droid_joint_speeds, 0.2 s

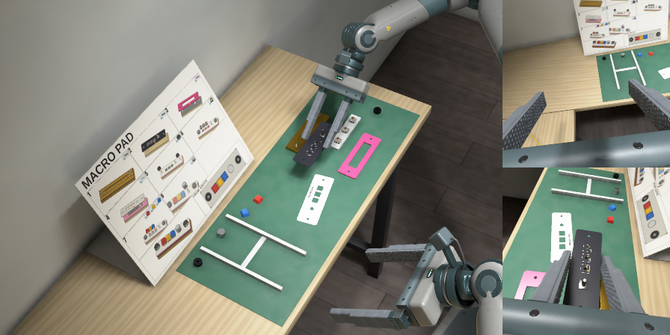R joints 76 93 -82 119 -60 42 -43, 518 -396 77, 47 61 -64, 80 -60 0, 47. L joints 89 50 -44 138 -102 89 48, 534 153 320, 69 -43 -58, -57 -82 -7, 128. Torso joints 562. Base. Camera 721 806 1423, -2 -64 -76, -100 8 -4

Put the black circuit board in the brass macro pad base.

[-0.11, 0.25, -0.19, -0.16, 0.45, 0.01, -0.74, 0.67, 0.00, 0.00, 0.00, 0.00, 0.00, 0.00, 0.00, 0.00, 0.000, 0.000, 0.000, 0.00]
